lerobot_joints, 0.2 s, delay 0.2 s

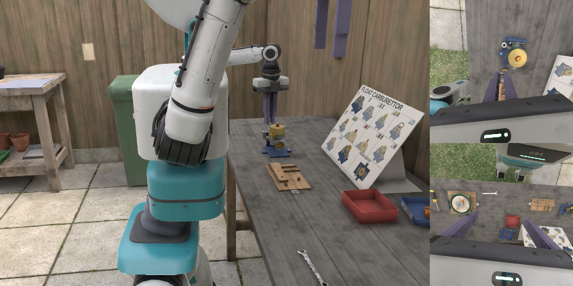R joints 163 10 -128 66 -20 109 -137, 360 -94 1342, 0 0 -100, 0 100 0, 128. L joints 56 96 -45 112 97 -99 -53, 329 476 1003, 0 0 -100, 95 32 -1, 12. Torso joints 367. Base. Camera 107 -919 1437, 1 94 -35, 100 -2 -2
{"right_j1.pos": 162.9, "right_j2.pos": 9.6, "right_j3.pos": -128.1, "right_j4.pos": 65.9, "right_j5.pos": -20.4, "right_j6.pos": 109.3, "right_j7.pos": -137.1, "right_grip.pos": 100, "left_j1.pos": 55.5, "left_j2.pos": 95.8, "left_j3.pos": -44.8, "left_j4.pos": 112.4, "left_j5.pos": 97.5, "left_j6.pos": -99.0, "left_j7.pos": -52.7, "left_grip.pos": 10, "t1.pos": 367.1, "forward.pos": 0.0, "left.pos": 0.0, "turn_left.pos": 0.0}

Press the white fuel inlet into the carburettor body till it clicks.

{"right_j1.pos": 162.9, "right_j2.pos": 9.6, "right_j3.pos": -128.1, "right_j4.pos": 65.9, "right_j5.pos": -20.4, "right_j6.pos": 109.3, "right_j7.pos": -137.1, "right_grip.pos": 100, "left_j1.pos": 55.0, "left_j2.pos": 99.7, "left_j3.pos": -49.1, "left_j4.pos": 100.7, "left_j5.pos": 96.4, "left_j6.pos": -95.4, "left_j7.pos": -53.7, "left_grip.pos": 0, "t1.pos": 367.1, "forward.pos": 0.0, "left.pos": 0.1, "turn_left.pos": 0.0}
